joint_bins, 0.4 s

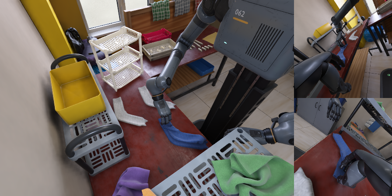R joints -6 35 -33 109 59 -60 -59, 367 -115 19, 1 5 -100, 10 99 5, 21, tips 17 28 124, 25 65 124, 6 65 124, -14 65 121. L joints -60 53 -32 125 -7 5 6, 158 177 57, 18 -17 -97, -69 68 -25, 52, tips 17 -12 124, 27 -81 124, 6 -81 124, -16 -82 121. Torso joints 756. Base. Camera 669 255 743, -30 -59 -75, -87 49 -3

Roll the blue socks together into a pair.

130 127 127 125 127 127 129 55 128 128 128 128 128 128 128 128 128 128 128 128 128 128 128 128 128 128 128 139 128 128 128 128 128 128 128 128 128 128 128 128 128 128 128 128
